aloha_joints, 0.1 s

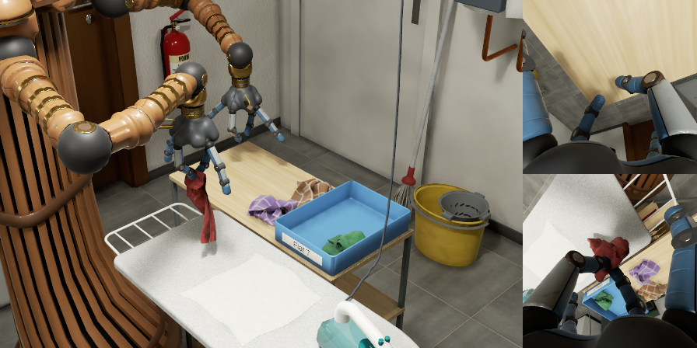R joints 40 83 -96 129 82 -89 22, 485 -76 1116, -3 1 -100, 38 92 0, 0, tips 0 -12 175, 116 0 177, 1 8 172, -116 0 177. L joints 92 77 -116 132 62 -81 127, 417 412 979, 0 0 -100, -15 -99 0, 34, tips 0 27 179, 146 0 157, 0 -27 179, -146 0 158. Torso joints 490. Base. Camera 1269 -1575 2124, -32 80 -52, 93 36 -2
[1.601, 1.343, -2.021, 2.308, 1.091, -1.409, 2.216, 0.17, 0.000, 0.027, 0.179, 0.146, 0.000, 0.157, 0.000, -0.027, 0.179, -0.146, 0.000, 0.158, 0.697, 1.448, -1.677, 2.258, 1.434, -1.553, 0.388, 0.00, 0.000, -0.012, 0.175, 0.116, 0.000, 0.177, 0.001, 0.008, 0.172, -0.116, 0.000, 0.177, 0.490, 0.000, 0.000, 0.000]

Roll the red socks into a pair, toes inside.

[1.601, 1.344, -2.020, 2.308, 1.091, -1.409, 2.216, 0.18, 0.000, 0.027, 0.179, 0.146, 0.000, 0.157, 0.000, -0.027, 0.179, -0.146, 0.000, 0.157, 0.727, 1.473, -1.658, 2.293, 1.467, -1.558, 0.407, 0.00, 0.000, 0.004, 0.165, 0.116, 0.000, 0.177, 0.000, -0.012, 0.158, -0.116, 0.000, 0.177, 0.489, 0.000, 0.000, 0.000]
